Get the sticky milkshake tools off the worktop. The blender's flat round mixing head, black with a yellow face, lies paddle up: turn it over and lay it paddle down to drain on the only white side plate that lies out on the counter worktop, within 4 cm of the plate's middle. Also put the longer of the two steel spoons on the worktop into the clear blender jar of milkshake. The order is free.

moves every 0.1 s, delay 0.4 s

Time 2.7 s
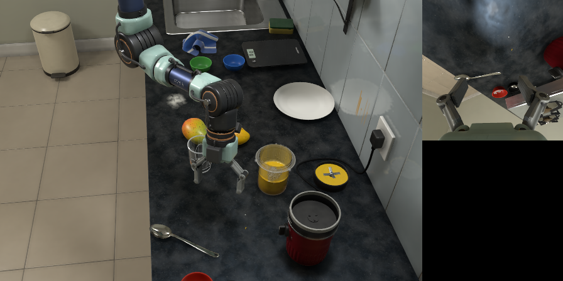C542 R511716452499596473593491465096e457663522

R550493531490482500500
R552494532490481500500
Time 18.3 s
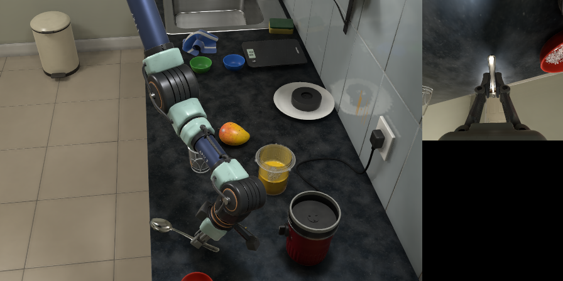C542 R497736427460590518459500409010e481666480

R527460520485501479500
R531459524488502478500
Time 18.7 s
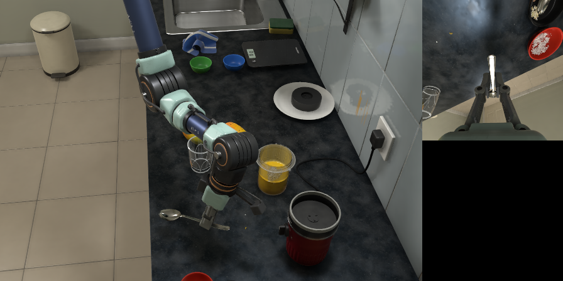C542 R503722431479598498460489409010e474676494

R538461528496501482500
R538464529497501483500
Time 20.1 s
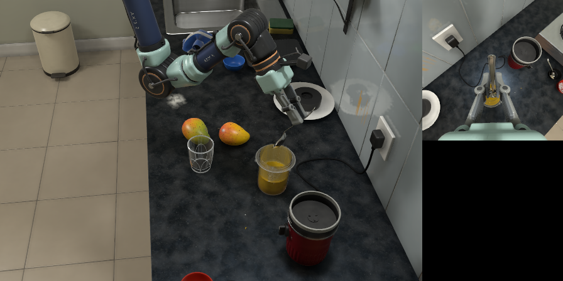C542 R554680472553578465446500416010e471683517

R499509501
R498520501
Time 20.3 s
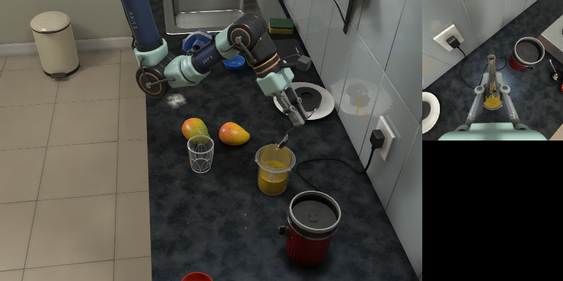C542 R555681472554577465446500416010e469683519

R496529502
R495533503
R494534504
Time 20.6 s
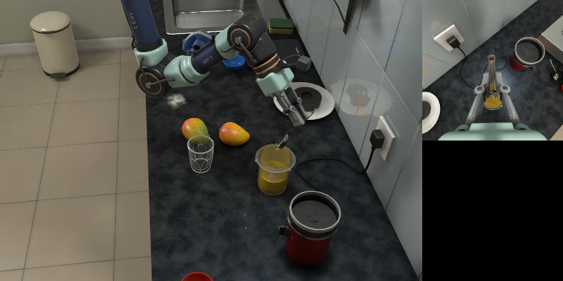C542 R555681472554577465446500416010e469683519

R495533504
R495531503
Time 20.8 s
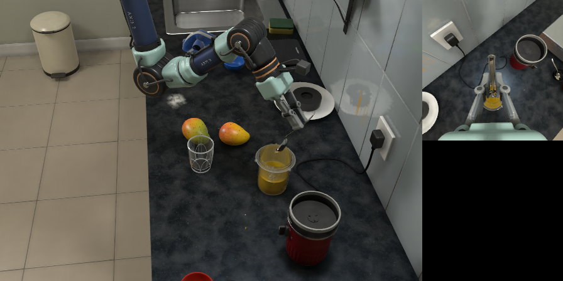C542 R555685472554577465446500416010e466684520

R495528503
R496524503
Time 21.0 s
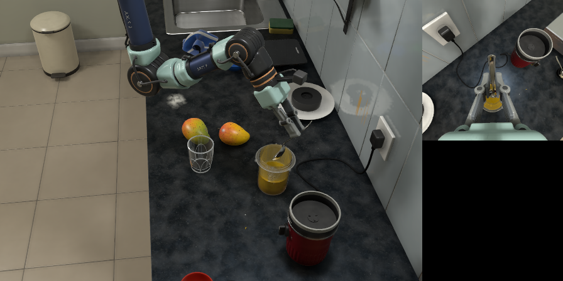C542 R554693473554577465446500416010e462685522

R497521502
R499515501
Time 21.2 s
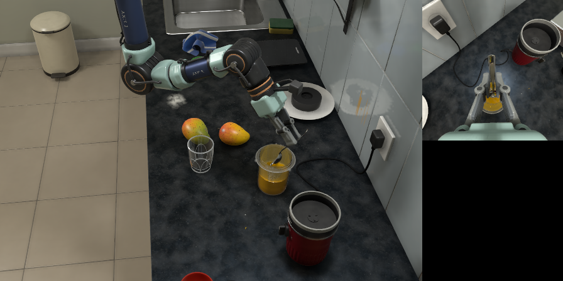C542 R553700474554577465446500416010e457685524

R500508501
R500503500
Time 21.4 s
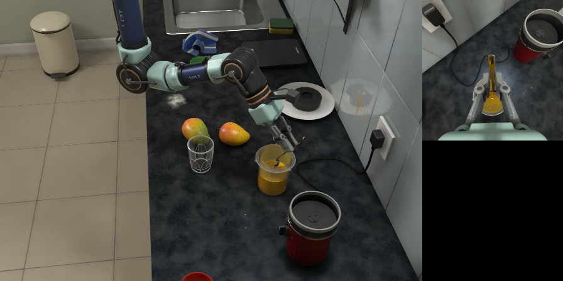C542 R552706474554577465446500416010e454685526

hold
R500500500
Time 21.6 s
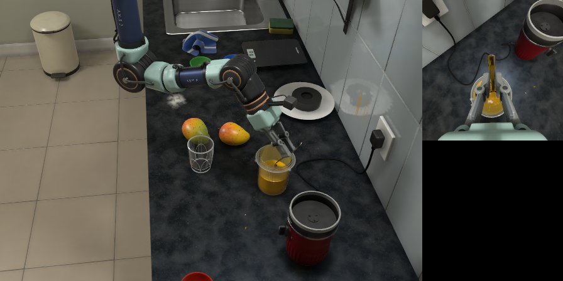C542 R551711475554577465446500416010e452685527

hold
R500500500500500500516
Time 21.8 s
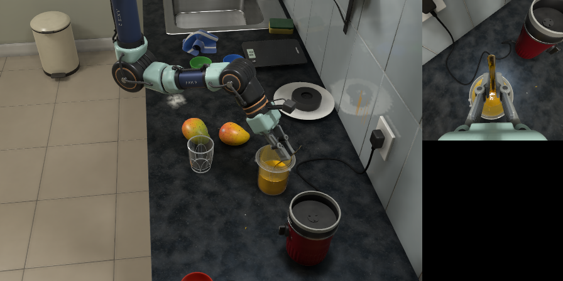C542 R551713475554577465446500416010e452685527

hold
hold
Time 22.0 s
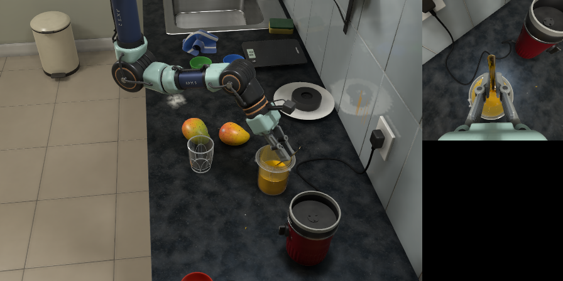C542 R551713475554577465446500416010e452685527

hold
R499499501
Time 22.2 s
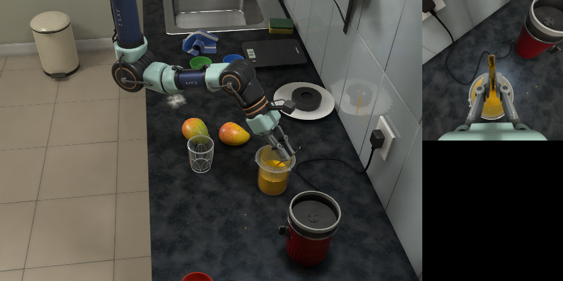C542 R551713475554577465446500416010e452685527

R496494503
R491488506500500500521
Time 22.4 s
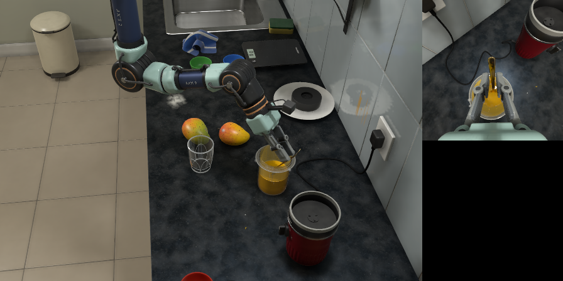C542 R551713475554577465446500416019e452685527

R487480508
R485475510500500500540
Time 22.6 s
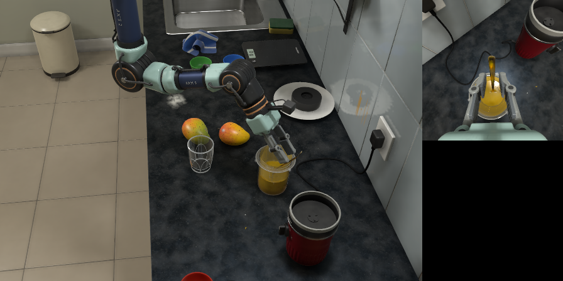C542 R551713475554577465446500416026e452685527

R485472510500500500540
R484471510500500500540
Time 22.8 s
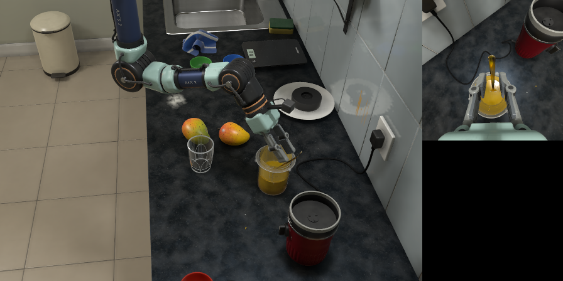C542 R550712475554577465446500416026e451685527

R487475508500500500539
R491481506
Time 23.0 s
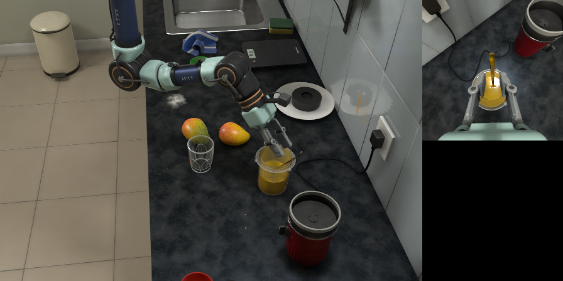C542 R547708477554577465446500416033e449685528

R495489504
hold
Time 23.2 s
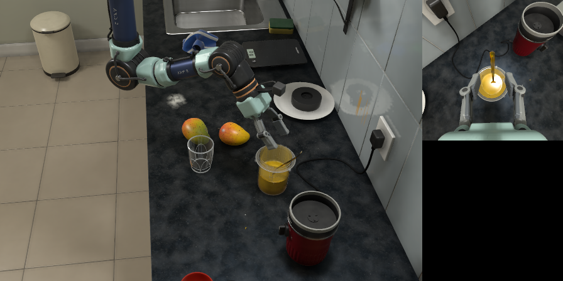C542 R544702479554576465446500416057e447685529

hold
hold
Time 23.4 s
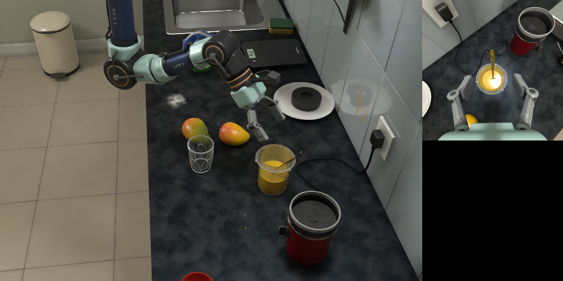C542 R541696481554576465446500416085e446685530

hold
hold
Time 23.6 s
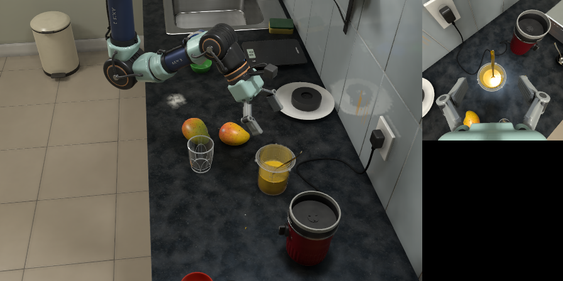C542 R539693482554576465446500416096e446685530

hold
hold
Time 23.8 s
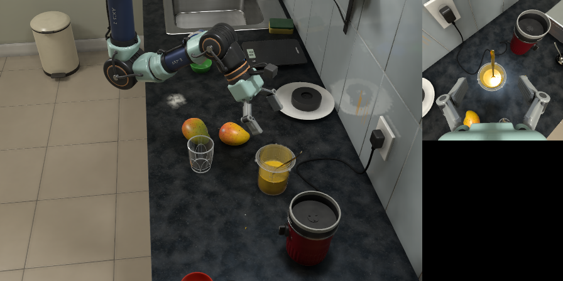C542 R539693482554576465446500416096e446685530

hold
hold
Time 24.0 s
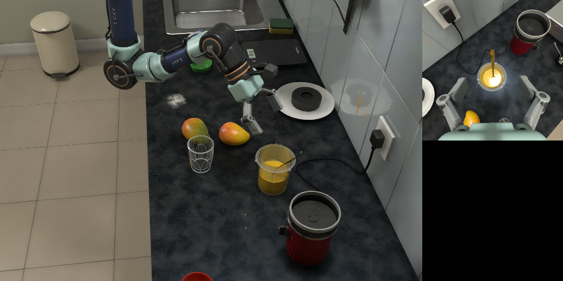C542 R539693482554576465446500416096e446685530

hold
hold
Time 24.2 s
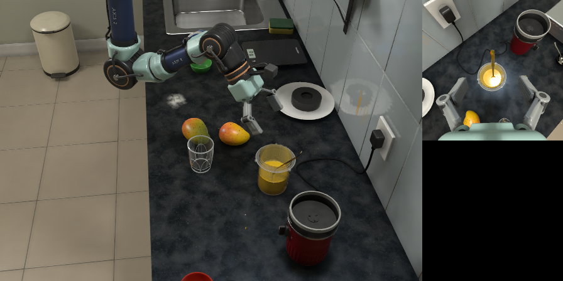C542 R539693482554576465446500416096e446685530

hold
hold
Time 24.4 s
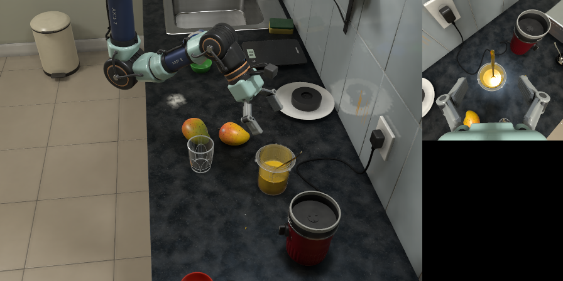C542 R539693482554576465446500416096e446685530

hold
hold
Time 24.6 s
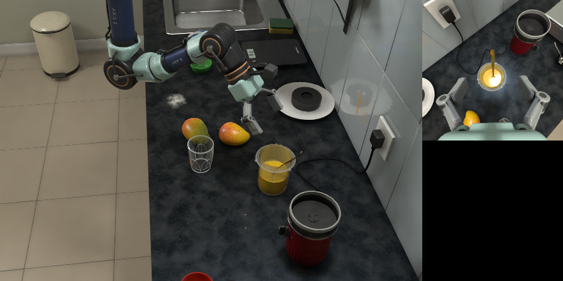C542 R539693482554576465446500416096e446685530

hold
hold
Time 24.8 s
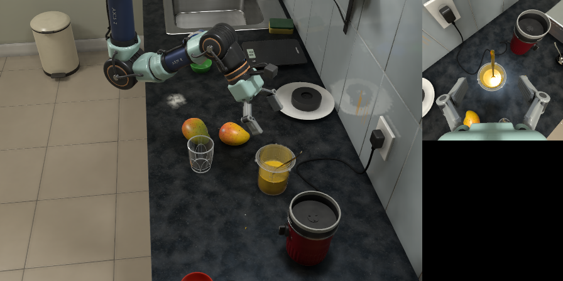C542 R539693482554576465446500416096e446685530

hold
hold
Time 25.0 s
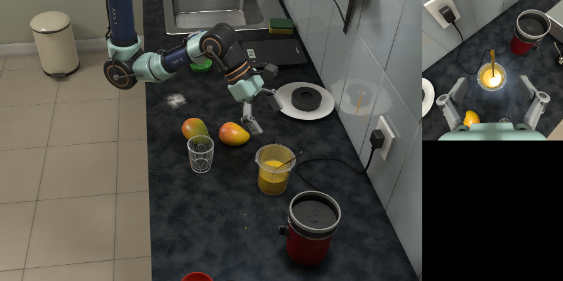C542 R539693482554576465446500416096e446685530

done
